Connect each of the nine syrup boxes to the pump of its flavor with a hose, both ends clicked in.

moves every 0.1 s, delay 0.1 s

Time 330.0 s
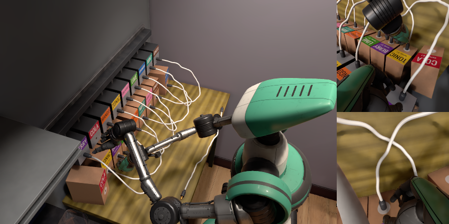C543 R445795485452533582482587454016t515525625i515569626m506544574r490540566l479539559e542751496 L428739448416552486474438426016t515475625i515432626m506456574r490460566l478461559e497735378

R518485479 L516490482507496498500
R510491487 L509495489
L503499496501499499500
R500500500
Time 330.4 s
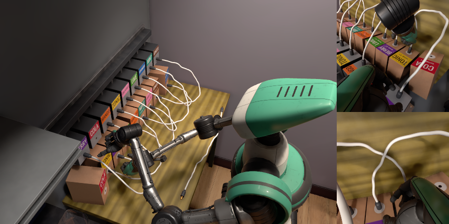C543 R451790478453530583483589458016t515525625i515569626m506544574r490540566l479539559e542752495 L434736442418555487476445420016t515475625i515432626m506456574r490460566l479461559e498739371

R500500501
hold
L501499500e498495496
Le496490491
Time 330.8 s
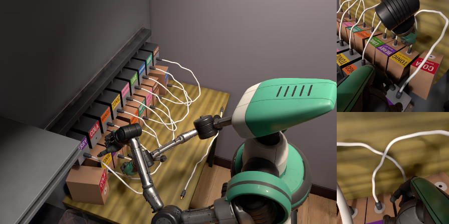C543 R451790478453530583483589458016t515525625i515569626m506544574r490540566l479539559e542752495 L433736443418556487476445420016t515475625i515432626m506456574r490460566l478461559e498739371

Le495486488
R504496495499499500500 L504500495502499499500e497492484
R510488488498499501500 L511499486505498498500
R519479480496500503500 L521501476509496497500
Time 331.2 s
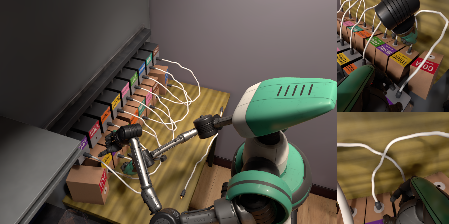C543 R451789477452531582483589457016t515525625i515569626m506544574r490540566l479539559e542752495 L434736442419556487476446419016t515475625i515432626m506456574r490460566l478461559e497735367

R526470475494500505500e506502510 L528503468511494497500
R533464476492500506500 L532508466512493497500
R536459481491500507500 L534513467511493498500
R538458491490501507500 L535519473510494498500
